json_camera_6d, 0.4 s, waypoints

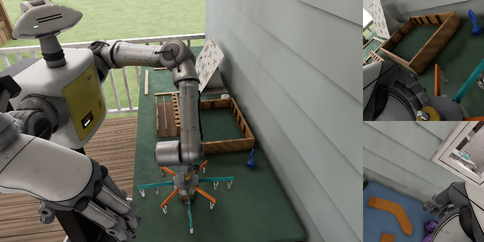R -127 133 342, 4 80 60, 98 7 -16, 104, tips 9 -10 133, 25 112 135, 7 113 135, -11 113 131. L 16 203 946, 4 80 60, -29 58 -76, 40, tips 14 -23 134, 25 -79 136, 7 -79 135, -11 -44 71. Base. Camera 852, -4 -80 -59
{"right": {"position": [-0.127, 0.133, 0.342], "rotation": [0.171, -0.592, 0.787, 0.984, 0.072, -0.160], "gripper": 0.104, "thumb": [0.009, -0.010, 0.133], "index": [0.025, 0.112, 0.135], "middle": [0.007, 0.113, 0.135], "ring": [-0.011, 0.113, 0.131]}, "left": {"position": [0.016, 0.203, 0.946], "rotation": [0.957, 0.142, -0.253, -0.288, 0.579, -0.763], "gripper": 0.040, "thumb": [0.014, -0.023, 0.134], "index": [0.025, -0.079, 0.136], "middle": [0.007, -0.079, 0.135], "ring": [-0.011, -0.044, 0.071]}, "base": [0.000, 0.000, 0.000]}

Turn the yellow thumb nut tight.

{"right": {"position": [-0.127, 0.133, 0.342], "rotation": [0.171, -0.594, 0.786, 0.985, 0.072, -0.160], "gripper": 0.104, "thumb": [0.009, -0.010, 0.133], "index": [0.025, 0.112, 0.135], "middle": [0.007, 0.113, 0.135], "ring": [-0.011, 0.113, 0.131]}, "left": {"position": [0.017, 0.203, 0.947], "rotation": [0.811, -0.370, 0.452, 0.583, 0.462, -0.668], "gripper": 0.040, "thumb": [0.014, -0.023, 0.134], "index": [0.025, -0.079, 0.136], "middle": [0.007, -0.079, 0.135], "ring": [-0.011, -0.044, 0.071]}, "base": [0.000, 0.000, 0.000]}
